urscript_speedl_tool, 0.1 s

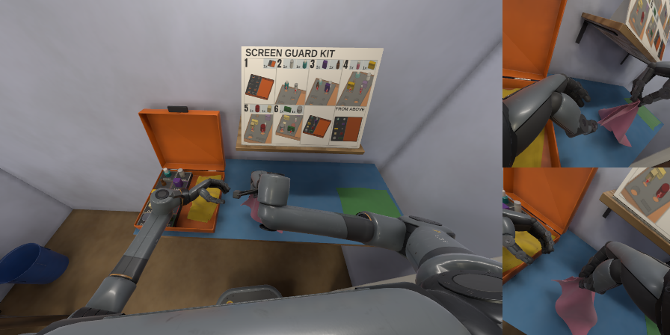R 13 534 327, -11 99 0, -4 0 100, 0, tips 16 37 125, 24 52 125, 6 51 126, -13 48 121. L -111 592 351, 89 41 -20, -21 0 -98, 40, tips 16 -18 124, 26 -75 124, 6 -75 125, -15 -75 121. Base. Head -5 50. Camera 718, 0 77 64, 100 0 0

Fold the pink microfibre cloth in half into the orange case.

speedl(in_tool([0.000, 0.000, 0.000, 0.00, 0.00, 0.00]), a=5) # right
rq_move(255) # right
set_thumb([0.000, 0.000, 0.000]) # right
set_index([0.000, 0.000, 0.000]) # right
set_middle([0.000, 0.000, 0.000]) # right
set_ring([0.000, 0.000, 0.000]) # right
speedl(in_tool([-0.010, 0.008, 0.028, -0.24, 0.00, 0.11]), a=5) # left
rq_move(168) # left
set_thumb([0.010, -0.020, -0.010]) # left
set_index([0.000, -0.020, 0.000]) # left
set_middle([0.000, -0.030, -0.010]) # left
set_ring([0.000, 0.000, 0.000]) # left
set_base([0.000, 0.000, 0.00])
set_head([0.00, 0.00])
